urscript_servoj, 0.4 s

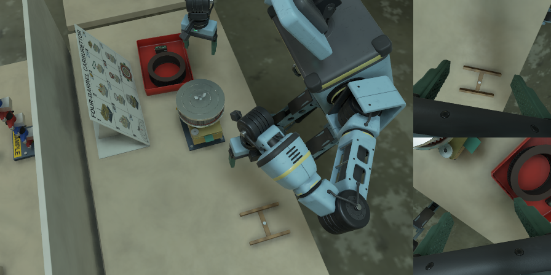R joints 134 44 -82 114 -73 102 17, 436 -187 237, -1 0 -100, 82 -57 -1, 90. L joints 126 58 -74 120 105 -107 -25, 416 267 225, -1 0 -100, -100 0 1, 90. Torso joints 374. Base. Camera 664 686 1236, -13 -46 -88, -96 28 -1
servoj([2.3304, 0.7751, -1.4274, 1.9927, -1.2672, 1.7800, 0.3019]) # right
rq_move(47) # right
servoj([2.2069, 1.0156, -1.2935, 2.1015, 1.8350, -1.8619, -0.4338]) # left
rq_move(46) # left
set_torso([0.374])
set_base([0.000, 0.000, 0.0000])

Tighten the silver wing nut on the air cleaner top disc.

servoj([2.2940, 1.0021, -1.3739, 2.0943, -1.2724, 1.8309, -0.3725]) # right
servoj([2.2084, 1.0157, -1.2927, 2.0997, 1.8356, -1.8637, -0.4350]) # left
set_base([0.000, 0.000, 0.0002])
